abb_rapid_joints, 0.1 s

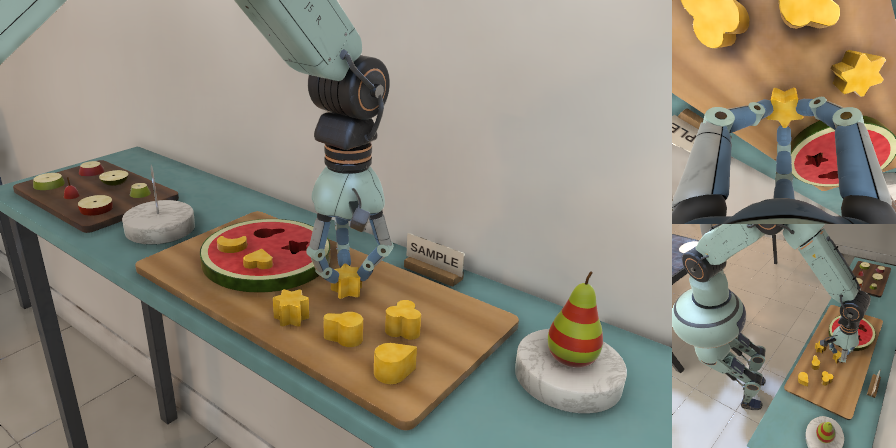R joints 23 42 88 5 43 -112, 500 -222 60, 0 0 -100, 9 100 0, 30, tips 0 -22 146, 20 12 146, -20 11 146. Torso joints 279. Base. Camera -213 -426 489, 86 27 -44, 29 -96 0
MoveAbsJ [23.1,42.1,88.4,4.8,42.6,-111.6], vmax, fine, tool0;
g_MoveTo 29.7;
Set_thumb [0.0,-22.0,146.2];
Set_index [20.3,11.7,145.8];
Set_middle [-20.0,11.5,146.0];
Set_torso [279.0];
Set_base [0.0,0.0,0.0];

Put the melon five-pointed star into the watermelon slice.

MoveAbsJ [22.2,40.2,87.7,4.4,45.2,-111.5], vmax, fine, tool0;
g_MoveTo 15.0;
Set_thumb [0.0,-16.2,143.9];
Set_index [13.1,7.4,142.8];
Set_middle [-13.1,7.4,143.1];
Set_base [-0.1,0.0,0.0];
